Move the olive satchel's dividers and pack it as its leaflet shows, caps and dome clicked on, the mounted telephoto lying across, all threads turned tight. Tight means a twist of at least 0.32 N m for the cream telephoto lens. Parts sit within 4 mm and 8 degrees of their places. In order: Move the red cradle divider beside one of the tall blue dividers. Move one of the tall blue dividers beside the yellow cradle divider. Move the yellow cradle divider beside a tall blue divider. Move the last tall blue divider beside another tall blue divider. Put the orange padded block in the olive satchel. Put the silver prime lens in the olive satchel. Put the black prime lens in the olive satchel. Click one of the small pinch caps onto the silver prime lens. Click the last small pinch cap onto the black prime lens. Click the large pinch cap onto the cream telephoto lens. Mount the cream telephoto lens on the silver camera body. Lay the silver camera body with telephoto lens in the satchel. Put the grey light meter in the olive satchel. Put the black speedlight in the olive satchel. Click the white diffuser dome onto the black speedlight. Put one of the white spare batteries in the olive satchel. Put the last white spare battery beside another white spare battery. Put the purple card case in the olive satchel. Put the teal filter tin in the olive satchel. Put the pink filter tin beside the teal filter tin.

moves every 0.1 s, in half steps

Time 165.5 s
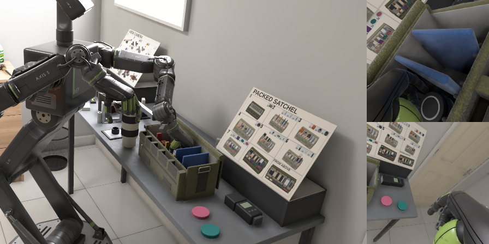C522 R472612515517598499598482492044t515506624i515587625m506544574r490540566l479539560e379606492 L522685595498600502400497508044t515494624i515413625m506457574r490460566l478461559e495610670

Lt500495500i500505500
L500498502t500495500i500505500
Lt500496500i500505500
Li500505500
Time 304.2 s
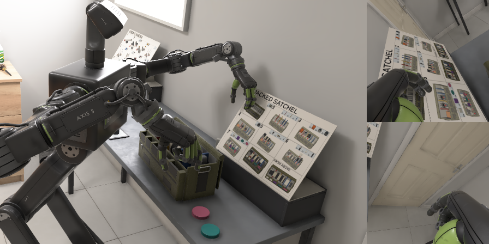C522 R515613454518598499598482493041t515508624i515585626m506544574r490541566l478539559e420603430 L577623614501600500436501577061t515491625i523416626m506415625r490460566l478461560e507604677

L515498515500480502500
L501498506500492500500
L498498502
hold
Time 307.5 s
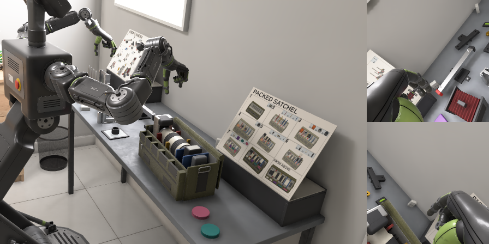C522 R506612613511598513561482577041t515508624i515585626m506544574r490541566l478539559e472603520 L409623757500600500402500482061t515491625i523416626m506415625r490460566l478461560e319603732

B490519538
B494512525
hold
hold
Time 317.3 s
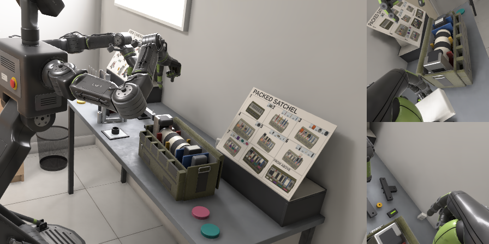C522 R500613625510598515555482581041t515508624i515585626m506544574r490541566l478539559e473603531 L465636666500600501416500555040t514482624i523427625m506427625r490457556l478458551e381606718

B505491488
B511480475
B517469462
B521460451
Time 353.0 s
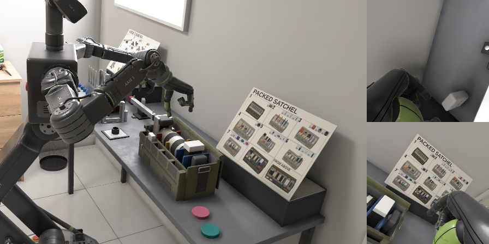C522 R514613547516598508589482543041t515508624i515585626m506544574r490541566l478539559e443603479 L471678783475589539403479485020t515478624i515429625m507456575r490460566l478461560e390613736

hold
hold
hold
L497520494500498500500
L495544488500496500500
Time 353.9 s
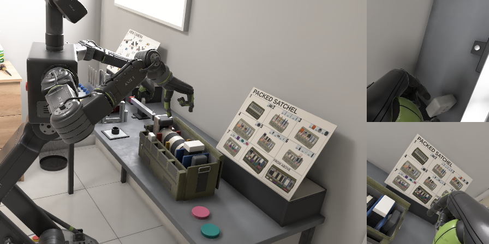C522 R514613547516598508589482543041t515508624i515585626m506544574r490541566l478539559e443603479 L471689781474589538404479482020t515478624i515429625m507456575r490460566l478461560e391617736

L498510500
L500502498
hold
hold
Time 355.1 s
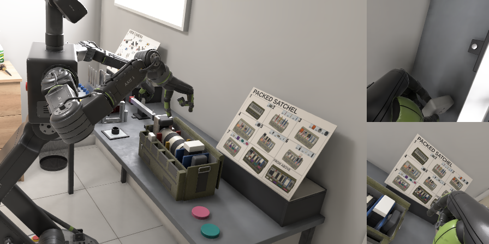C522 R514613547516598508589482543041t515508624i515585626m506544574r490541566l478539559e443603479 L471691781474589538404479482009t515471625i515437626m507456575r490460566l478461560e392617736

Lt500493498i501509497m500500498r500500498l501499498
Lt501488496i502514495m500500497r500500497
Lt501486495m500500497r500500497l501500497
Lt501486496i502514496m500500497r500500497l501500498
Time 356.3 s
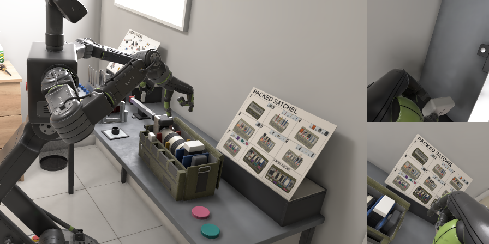C522 R514613547516598507589482543041t515508624i515585626m506544574r490541566l478539559e443603479 L471680781474589538404479483007t515469624i515439626m507456565r490459557l479459552e389614737

L501424464500516500500m500499498r499499499l500499499
L503450442500530500500
L504468430498536500500
L504476426498538500500t502487496m500500499r500499499
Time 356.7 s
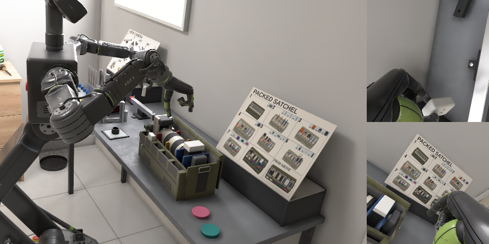C522 R514613547516598508589482543041t515508624i515585626m506544574r490541566l478539559e443603479 L472668771482589543402479501007t515469624i515439626m507455564r490458557l478458551e383611737

L504480426500538500500
L502482428500538500500
L502482428498538500500
L502480428498536500500
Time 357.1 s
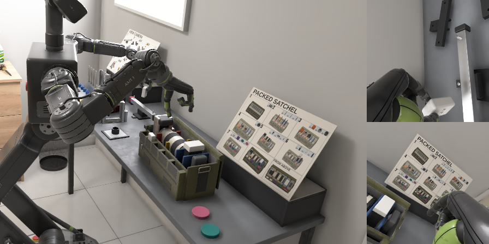C522 R514613547516598508589482543041t515508624i515585626m506544574r490541566l478539559e443603479 L473664754496589546407480532007t515469624i515439626m507455563r490458556l478458551e378610737

L504480428500536500500
L504480428500538500500
L502480428498538500500
L502480428498538500500
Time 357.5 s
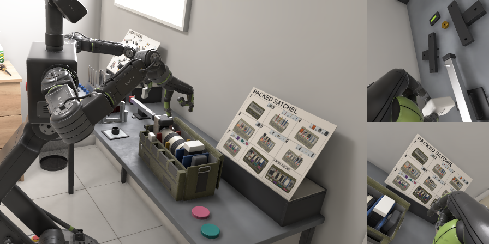C522 R514613547516598508589482543041t515508624i515585626m506544574r490541566l478539559e443603479 L474660738509589545420480556007t515469624i515439626m507455563r490458556l478458551e376609737

L502480428498536500500e506492503
L504480428500536500500e510494503
L504480430500538500500e512496503
L502482430498538502500e516498501
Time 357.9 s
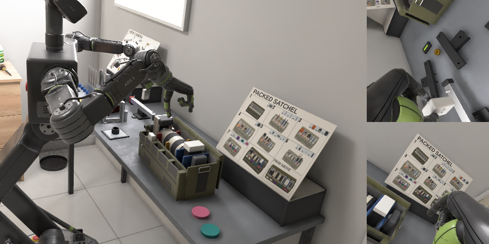C522 R514613547516598508589482543041t515508624i515585626m506544574r490541566l478539559e443603479 L475656723522588541439479576007t515469624i515439626m507455563r490458556l478458551e378608737

L504478430498538500500
L504480430500538500500
L504480430500538500500
L504480428498536500500
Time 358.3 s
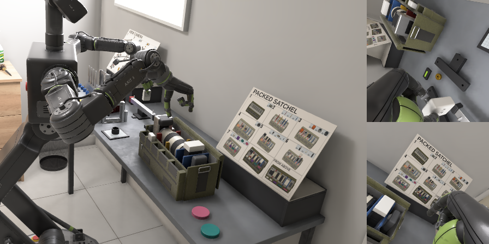C522 R514613547516598508589482543041t515508624i515585626m506544574r490541566l478539559e443603479 L477652707532589534463479591007t515469624i515439626m507455563r490458556l478458551e382608737

L504480430498536500500
L504480430500538500500
L504480430500538500500
L502480432498538500500e542494498
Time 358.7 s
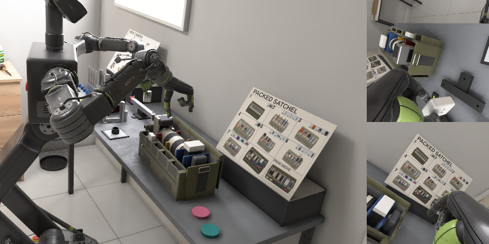C522 R514613547516598508589482543041t515508624i515585626m506544574r490541566l478539559e443603479 L478648692540589523490479597007t515469624i515439626m507455563r490458556l478458551e391608737

L504480432498538500500e547492496
L504480432500536500500e551494492
L504480430500536500500e553498486
L504480430498538500500e555496485
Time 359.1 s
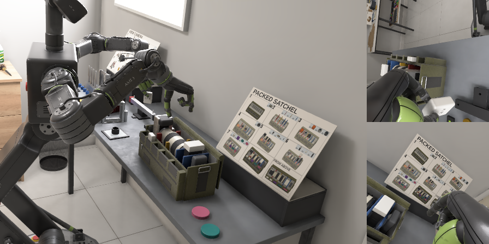C522 R514613547516598508589482543041t515508624i515585626m506544574r490541566l478539559e443603479 L479645678545589513514479597007t515469624i515439626m507455563r490458556l478458551e401607735

L504480432498538500500
L504478432500538500500
L504480430500538500500
L506480432498536498500
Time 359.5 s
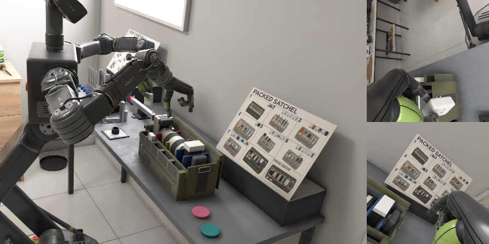C522 R514613547516598508589482543041t515508624i515585626m506544574r490541566l478539559e443603479 L480640661546589498544479587007t515469624i515439626m507455563r490458556l478458551e414606731

L504480432498536500500
Re502500500 L504480432500538500500e563488463
L506480430500538498500e564484459
L506480432498536500500
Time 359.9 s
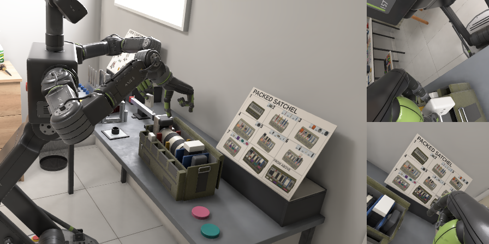C522 R514613547516598508589482543041t515508624i515585626m506544574r490541566l478539559e443603479 L482637645544589485566479572007t515469624i515439626m507455563r490458556l478458551e428604723

L504480432498538500500
L504482432500538498500
L506486434500536498500
L505500438500534500500
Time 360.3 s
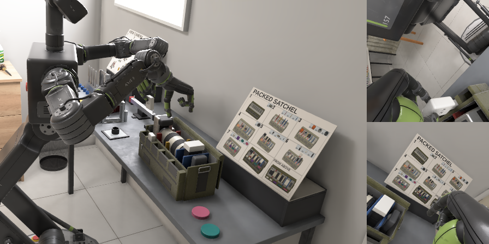C522 R514613547516598508589482543041t515508624i515585626m506544574r490541566l478539559e443603479 L483634630538589474583479551007t515469624i515439626m507455563r490458556l478458551e441603712

L501544460500522500500e529522468
L499584486500510500500e507538493
L498594502e498546502
L496582504e494542505
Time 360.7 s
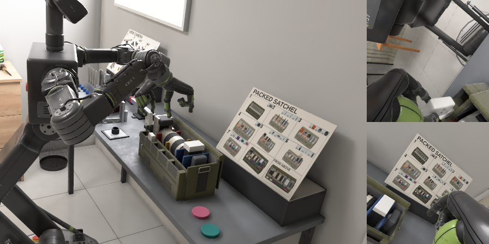C522 R514613547516598508589482543041t515508624i515585626m506544574r490541566l478539559e443603479 L483650626536589471587479544007t515469624i515439626m507455563r490458556l478458551e445610708

L496546502
hold
hold
hold
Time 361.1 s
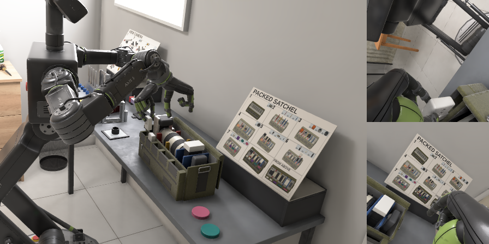C522 R514613547516598508589482543041t515508624i515585626m506544574r490541566l478539559e443603479 L483654626536589471587479544007t515469624i515439626m507455563r490458556l478458551e444613708

Lt501488497i503515495r500499500
hold
L496498504
L496498506
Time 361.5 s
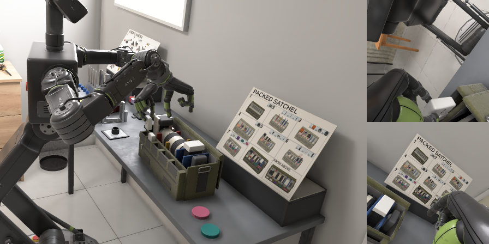C522 R514613547516598508589482543041t515508624i515585626m506544574r490541566l478539559e443603479 L483654626536589471587479544007t515470624i517439626m507455563r490457556l478458551e444613708

hold
hold
hold
L498512504495498508500
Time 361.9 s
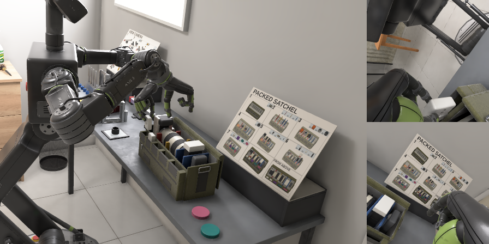C522 R514613547516598508589482543041t515508624i515585626m506544574r490541566l478539559e443603479 L483654627535589471587480545007t515470624i517439626m507455563r490457556l478458551e444613708

L498526504493496515500
L498536504495498512500
L498540502
L496538502
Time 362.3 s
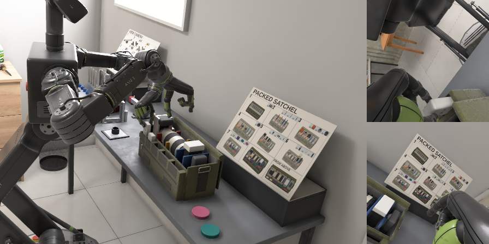C522 R514613547516598508589482543041t515508624i515585626m506544574r490541566l478539559e443603479 L483663627529590468588488546007t515470624i517439626m507455563r490457556l478458551e444619708

L496532502t502487496l500500499
L498524502
L498516502
L498508502
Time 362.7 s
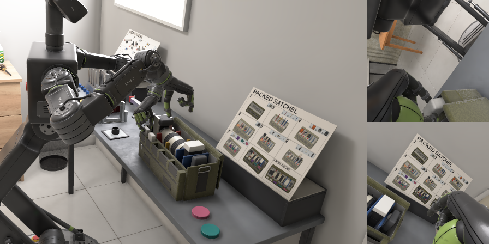C522 R514613547516598508589482543041t515508624i515585626m506544574r490541566l478539559e443603479 L483668627530590468588487546007t516469624i517439626m507455563r490457556l478458551e443622708

hold
hold
hold
Lt502490497i501511496
Lt501496499i500504499
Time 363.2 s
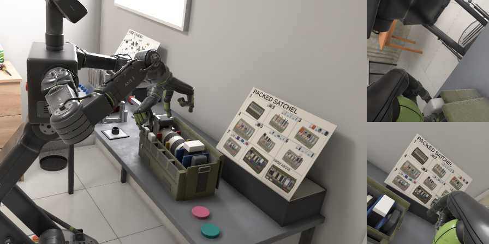C522 R514613547516598508589482543041t515508624i515585626m506544574r490541566l478539559e443603479 L483668627530590468588487546007t516470624i516439626m507455563r490457556l478458551e443622708

Lt500501500i500499500
Lt500503500i500497500
Lt500505500i500496500
hold
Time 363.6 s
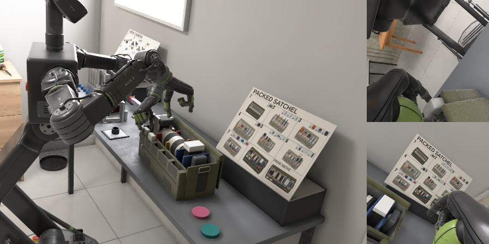C522 R514613547516598508589482543041t515508624i515585626m506544574r490541566l478539559e443603479 L483668627530590468588487546012t516472624i516436626m507455563r490457556l478458551e443622708

hold
hold
L498496502
L498486502
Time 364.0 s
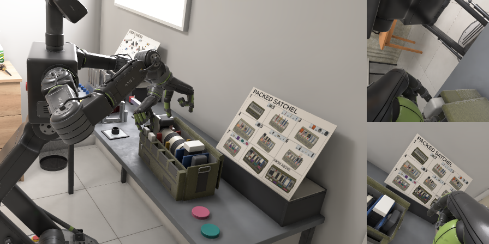C522 R514613547516598508589482543041t515508624i515585626m506544574r490541566l478539559e443603479 L483668627530590468588487546015t516474624i516434626m507455563r490457556l478458551e443622708

L498472502t499501500e504478502
L498458502e506474501
L498448500e504478500
L498444500i500499500m500500501e506476497
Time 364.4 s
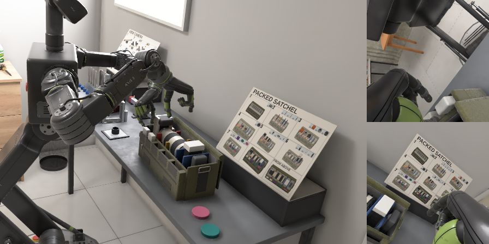C522 R514613547516598508589482543041t515508624i515585626m506544574r490541566l478539559e443603479 L483658627530590468588487546015t515475624i516434626m507455563r490457556l478458551e444617708

L496446500t500498500m500501505r500500503l500501501e504470500
L496464502i499499499m500501506r500502506l501502505e504480498
Lt500499500m499500506r500504505l501501504
Lm499500506r500502505l501501506
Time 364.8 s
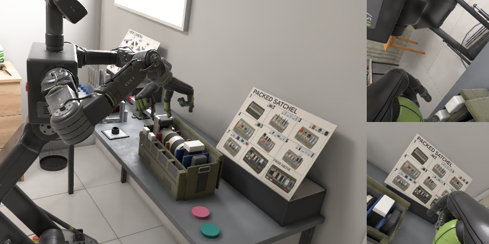C522 R514613547516598508589482543041t515508624i515585626m506544574r490541566l478539559e443603479 L483653627530590469588487546014t515474624i515433625m506456569r490460562l478460555e444613708

Lm500500505r500499503
Lm500501503r500499503l500501504
Lm500500502r500500502l500500502
hold
L498498500r500501501
hold
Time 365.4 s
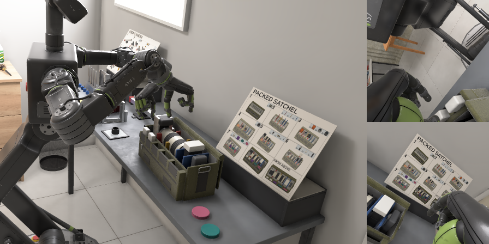C522 R514613547516598508589482543041t515508624i515585626m506544574r490541566l478539559e443603479 L483653627530590469588487546014t515474624i515432625m506457574r490460565l478461559e444613708

hold
hold
R498498528500494502500t500499500i500501500 L495476508498494500500
R499498556500486504500 L495454516496488502500
R501498582501480508500 L491454529494478503500
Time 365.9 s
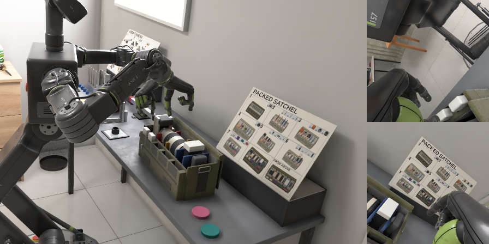C522 R514613551514599508587483546042t515508624i515586626m506544574r490541566l478539559e447601481 L483650627531590469586488549014t515474624i515432625m506457574r490460566l478461559e443612710

R502498597501476510500 L489468539494468505500
R503500605501474510500 L488476543493464507500
R501500606501474508500e568472552 L488480543491464507500
R501500606501474508500e566474556 L488482541491464507500
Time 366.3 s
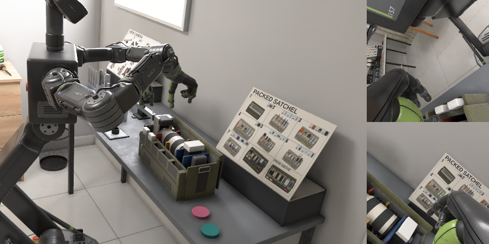C522 R515613571505599511579489561042t515507624i515586626m506544574r490541566l478539559e462596490 L481643636533590472573494568014t515474624i515432625m506457574r490460566l478461559e434611719

R501500606501472510500e567474566 L486484541492462505500
R503502607503472510500 L488484543494464505500
R503500607503474510500 L488482543493464507500
R503500607501474510500 L488482541491464507500e445488531
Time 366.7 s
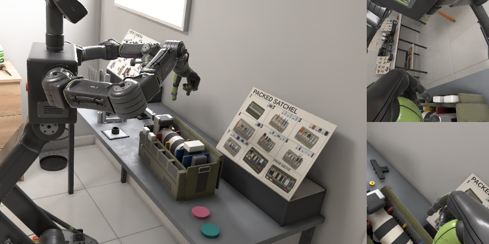C522 R516614597494599512564495577042t515507624i515586626m506544574r490541566l478539559e476591506 L479639646537590477549503587014t515474624i515432625m506457574r490460566l478461559e422611727

R503500607501474508500 L488482541492464505500
R501500606503474510500e547494590 L488482541492464505500
R501500606503474510500 L488480541492464505500
R503502605503474508500 L488482541494464505500
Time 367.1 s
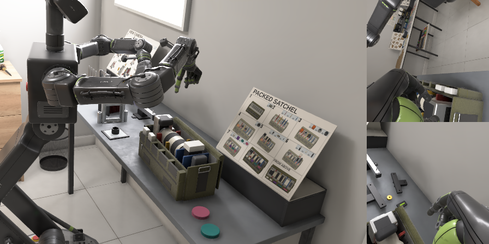C522 R516614621484598510547499588042t515507624i515586626m506544574r490541566l478539559e487590527 L477636655539590481523510597014t515474624i515432625m506457574r490460566l478461559e409608733

R503504603503474508500 L488484541493464507500
R502498593503476508500 L491482539492464505500
R500500576501480508500 L491482539492464505500
R498500542 L489480537493464507500
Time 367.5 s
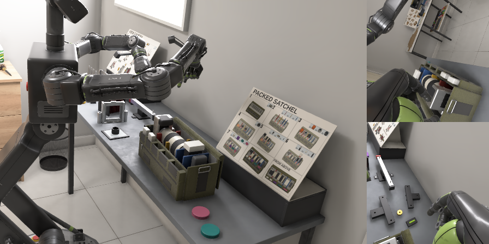C522 R517615641475597508531500595042t515507624i515586626m506544574r490541566l478539559e491592549 L475633665539591486495517598014t515474624i515432625m506457574r490460566l478461559e397607736

R499498510 L489480537494464505500
L489480535494464505500
R499498494 L491482537493464507500
L491482537491464507500
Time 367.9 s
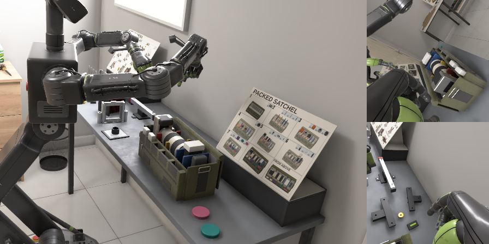C522 R517615643475597508530500595042t515507624i515586626m506544574r490541566l478539559e491592551 L473629673537593492468521592014t515474624i515432625m506457574r490460566l478461559e386606737

R498498500500498500500 L491482539492462505500
L491482539494462505500
R498498498500500500500 L489482539493464507500
L491482537493464507500
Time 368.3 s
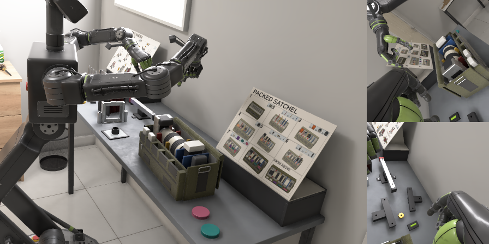C522 R517615643475597507529500596042t515507624i515586626m506544574r490541566l478539559e491592552 L472626683534594496443524578014t515474624i515432625m506457574r490460566l478461559e377605737

L491480537494464505500
R498498496 L491480537494464505500
L489482539491464507500
L491482539491464507500
